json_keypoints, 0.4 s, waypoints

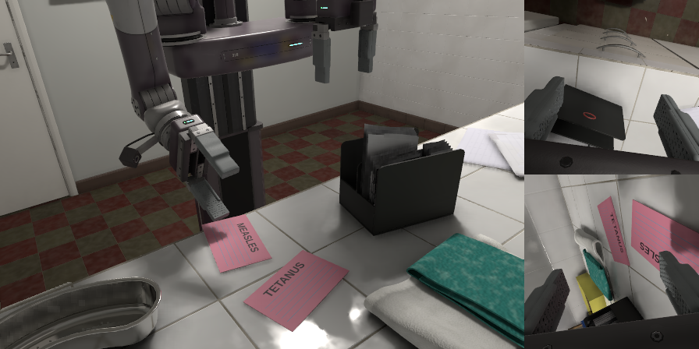R 466 -316 1052, 90 6 -44, -44 -1 -90, 94. L 414 -24 1173, 0 0 -100, 0 100 0, 94. Camera 933 -531 1332, -76 47 -45, 55 83 -6
{"right": {"points": [358.6, -323.1, 1105.2, 491.2, -315.2, 1103.4, 440.9, -316.6, 1001.1]}, "left": {"points": [413.9, -23.9, 1293.1, 413.7, 33.3, 1173.2, 413.6, -80.7, 1173.0]}}

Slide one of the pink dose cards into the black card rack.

{"right": {"points": [381.8, -320.7, 1077.7, 506.7, -313.0, 1060.5, 471.8, -314.0, 989.2]}, "left": {"points": [414.1, -24.1, 1293.0, 413.8, 33.2, 1173.1, 413.8, -80.8, 1172.9]}}
